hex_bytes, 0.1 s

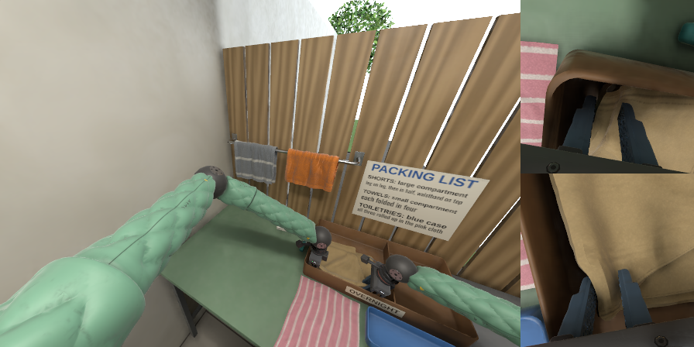R 450 775 443, -20 95 26, 48 -14 86, 25. L 262 774 548, 7 99 13, 48 -14 86, 25. Base. Camera 824, 0 46 89, 100 1 0

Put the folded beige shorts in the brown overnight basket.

80480A8017FB7F67FCAF4803805803800800800AEA800800800
